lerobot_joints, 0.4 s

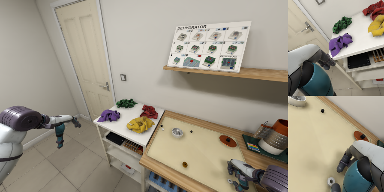R joints 21 77 -36 126 36 -59 61, 501 -388 31, -7 1 -100, 99 -10 -7, 17, tips 24 32 133, 26 85 135, 9 54 93. L joints -9 46 43 131 53 -91 15, 418 551 211, 0 0 -100, -98 -18 0, 119, tips 21 14 152, 30 -130 154, 6 -130 154. Torso joints 554. Base. Camera 137 22 682, 86 22 -47, 25 -97 0
{"right_j1.pos": 20.5, "right_j2.pos": 77.3, "right_j3.pos": -35.6, "right_j4.pos": 126.1, "right_j5.pos": 35.8, "right_j6.pos": -58.6, "right_j7.pos": 61.1, "right_grip.pos": 15, "right_thumb_x.pos": 24.3, "right_thumb_y.pos": 31.7, "right_thumb_z.pos": 133.1, "right_index_x.pos": 25.5, "right_index_y.pos": 84.7, "right_index_z.pos": 135.1, "right_middle_x.pos": 8.8, "right_middle_y.pos": 54.1, "right_middle_z.pos": 93.1, "left_j1.pos": -9.1, "left_j2.pos": 46.0, "left_j3.pos": 43.2, "left_j4.pos": 131.4, "left_j5.pos": 53.2, "left_j6.pos": -91.2, "left_j7.pos": 14.8, "left_grip.pos": 100, "left_thumb_x.pos": 21.4, "left_thumb_y.pos": 13.5, "left_thumb_z.pos": 151.9, "left_index_x.pos": 29.9, "left_index_y.pos": -129.6, "left_index_z.pos": 153.6, "left_middle_x.pos": 5.8, "left_middle_y.pos": -130.1, "left_middle_z.pos": 154.5, "t1.pos": 553.5, "forward.pos": 0.0, "left.pos": 0.0, "turn_left.pos": 0.0}

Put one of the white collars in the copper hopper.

{"right_j1.pos": 19.6, "right_j2.pos": 75.0, "right_j3.pos": -36.5, "right_j4.pos": 124.6, "right_j5.pos": 32.8, "right_j6.pos": -58.2, "right_j7.pos": 61.2, "right_grip.pos": 15, "right_thumb_x.pos": 24.4, "right_thumb_y.pos": 31.2, "right_thumb_z.pos": 132.9, "right_index_x.pos": 25.6, "right_index_y.pos": 84.7, "right_index_z.pos": 135.0, "right_middle_x.pos": 8.8, "right_middle_y.pos": 54.0, "right_middle_z.pos": 92.4, "left_j1.pos": -9.1, "left_j2.pos": 46.0, "left_j3.pos": 43.2, "left_j4.pos": 131.4, "left_j5.pos": 53.2, "left_j6.pos": -91.2, "left_j7.pos": 14.8, "left_grip.pos": 100, "left_thumb_x.pos": 21.4, "left_thumb_y.pos": 13.5, "left_thumb_z.pos": 151.9, "left_index_x.pos": 29.9, "left_index_y.pos": -129.6, "left_index_z.pos": 153.6, "left_middle_x.pos": 5.8, "left_middle_y.pos": -130.1, "left_middle_z.pos": 154.5, "t1.pos": 553.6, "forward.pos": 0.0, "left.pos": 0.0, "turn_left.pos": 0.0}
